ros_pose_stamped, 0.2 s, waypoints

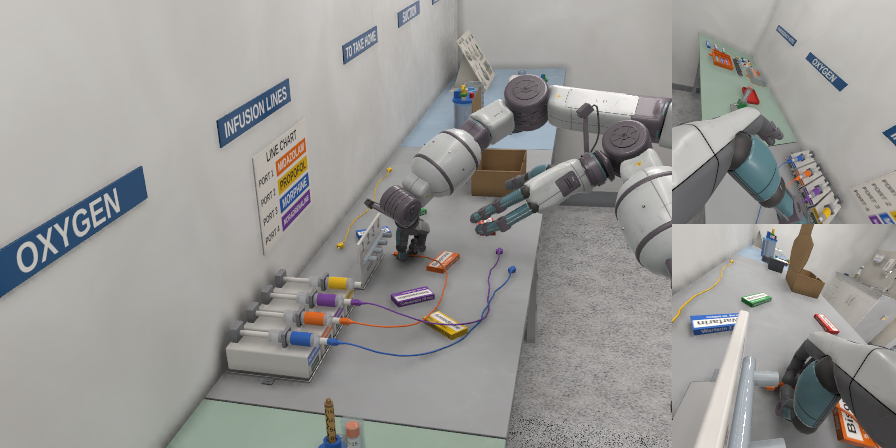R 850 -296 -2, 19 -11 -98, -55 -84 -1, 0, tips 24 48 132, 27 69 135, 9 55 80. L 638 268 381, 75 -49 -44, -46 -87 18, 119, tips 21 13 152, 30 -130 154, 6 -130 154. Base. Camera 720 1641 907, 15 -91 -38, -99 -14 -7
right_pose: {position: {x: 0.8496, y: -0.2964, z: -0.0024}, orientation: {x: 0.953, y: -0.284, z: 0.105, w: 0.026}}
right_gripper: {position: 0.0000}
right_thumb: {thumb_x: 0.0244, thumb_y: 0.0481, thumb_z: 0.1322}
right_index: {index_x: 0.0274, index_y: 0.0686, index_z: 0.1346}
right_middle: {middle_x: 0.0088, middle_y: 0.0553, middle_z: 0.0805}
left_pose: {position: {x: 0.6378, y: 0.2676, z: 0.3805}, orientation: {x: 0.834, y: -0.159, z: 0.489, w: 0.203}}
left_gripper: {position: 0.1190}
left_thumb: {thumb_x: 0.0214, thumb_y: 0.0135, thumb_z: 0.1519}
left_index: {index_x: 0.0299, index_y: -0.1296, index_z: 0.1536}
left_middle: {middle_x: 0.0058, middle_y: -0.1301, middle_z: 0.1545}
base: {forward: 0.0000, left: 0.0000, turn_left: 0.000}

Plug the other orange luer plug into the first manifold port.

right_pose: {position: {x: 0.8496, y: -0.2964, z: -0.0035}, orientation: {x: 0.953, y: -0.284, z: 0.105, w: 0.026}}
right_thumb: {thumb_x: 0.0244, thumb_y: 0.0461, thumb_z: 0.1322}
right_index: {index_x: 0.0274, index_y: 0.0716, index_z: 0.1346}
right_middle: {middle_x: 0.0088, middle_y: 0.0542, middle_z: 0.0859}
left_pose: {position: {x: 0.6380, y: 0.2676, z: 0.3802}, orientation: {x: 0.834, y: -0.159, z: 0.488, w: 0.203}}
base: {forward: 0.0001, left: 0.0000, turn_left: 0.000}
